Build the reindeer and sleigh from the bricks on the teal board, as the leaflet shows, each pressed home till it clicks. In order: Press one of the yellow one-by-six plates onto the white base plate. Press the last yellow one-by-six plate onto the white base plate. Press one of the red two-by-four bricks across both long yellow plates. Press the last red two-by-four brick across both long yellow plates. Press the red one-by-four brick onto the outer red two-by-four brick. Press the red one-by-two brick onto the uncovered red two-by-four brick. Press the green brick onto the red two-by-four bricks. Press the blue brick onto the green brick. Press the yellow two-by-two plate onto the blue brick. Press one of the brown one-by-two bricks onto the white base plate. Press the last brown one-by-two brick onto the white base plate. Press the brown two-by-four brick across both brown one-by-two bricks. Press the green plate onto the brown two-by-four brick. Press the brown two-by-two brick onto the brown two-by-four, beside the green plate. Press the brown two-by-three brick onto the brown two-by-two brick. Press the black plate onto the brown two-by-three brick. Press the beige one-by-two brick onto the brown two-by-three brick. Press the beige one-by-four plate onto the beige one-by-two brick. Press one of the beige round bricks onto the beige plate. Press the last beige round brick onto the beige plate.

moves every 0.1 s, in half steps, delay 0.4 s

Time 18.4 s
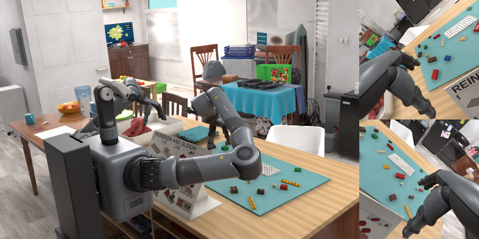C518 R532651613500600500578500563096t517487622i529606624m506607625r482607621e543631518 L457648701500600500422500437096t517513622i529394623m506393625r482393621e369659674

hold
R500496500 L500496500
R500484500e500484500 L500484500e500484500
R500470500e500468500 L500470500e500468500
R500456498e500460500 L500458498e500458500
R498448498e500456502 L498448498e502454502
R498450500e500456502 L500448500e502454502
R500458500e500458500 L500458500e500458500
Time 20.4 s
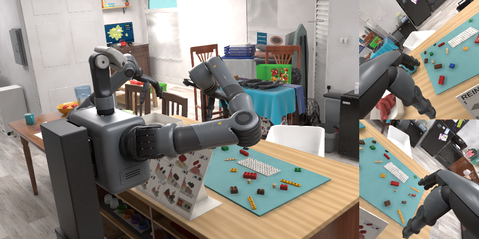C518 R532622613500600500578500563096t517487622i529606624m506607625r482607621e543603518 L457620701500600500422500437096t517513622i529394623m506393625r482393621e369630674

L489488493500504500500
L473476485500510500500e482492494
L452476473498518500500e467498485
L433480463498524500500e454506473
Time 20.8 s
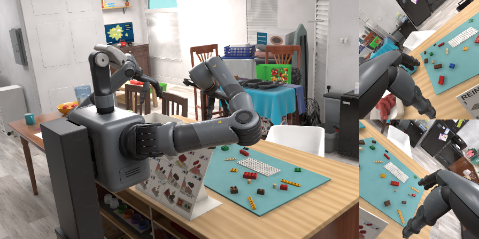C518 R532622613500600500578500563096t517487622i529606624m506607625r482607621e543602518 L457620701500600500422500437096t517513622i529394623m506393625r482393621e369630674

L418486456500530500500e443514462
L408490453500532500500e444518456
L406496451500532502500e446520453
L408500451498534502500e447518449
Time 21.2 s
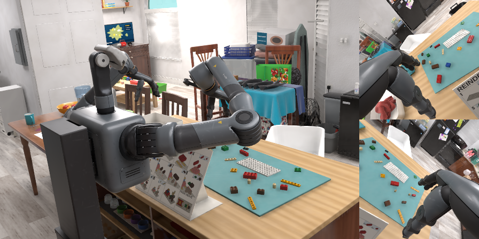C518 R532622613499600500578500563096t517487622i529606624m506607625r482607621e543602518 L447615696500600500415500448096t517513622i529394623m506393625r482393621e363630670

L412504451498532502500e443516442
L416508454498530502500e447512441
L427512461498526502500e453508441
L443516468498522502500e461506446
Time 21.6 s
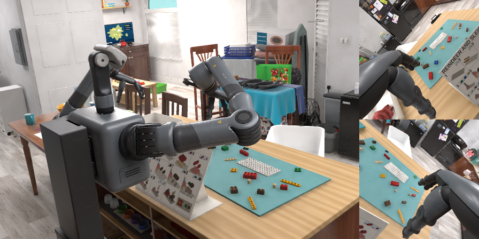C518 R532622613499600500578500563096t517487622i529606624m506607625r482607621e543602518 L427615685501600501404501471096t517513622i529394623m506393625r482393621e350636659

L462518480498516502500e472504459
L479518490500510502500e483506472
L492512495e491502485
R500500500
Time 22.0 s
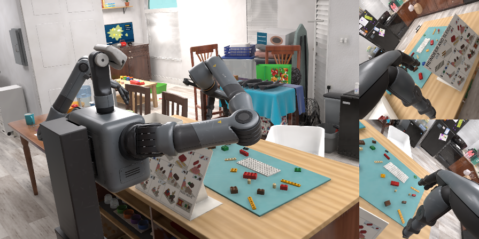C518 R532622613500600500578500563096t517487622i529606623m506607625r482607621e543602518 L411617676501600500400501490096t517513622i529394623m506393625r482393621e340639646

hold
hold
L498500500
Lm500507500r500502500
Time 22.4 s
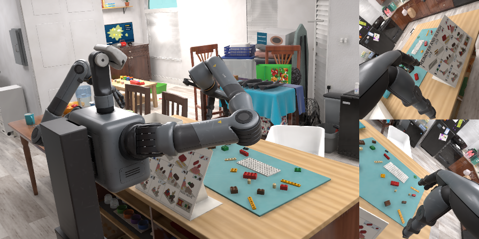C518 R532622613500600500578500563096t517487622i529606623m506607625r482607621e543602518 L409620674500600501400500495096t517513622i529394623m506393625r482393621e338639642

Lm500533495r502520501
Li500501500m500555474r504551488
Lm500550458r505561459
Lm500526462r503541450
Lm500508480
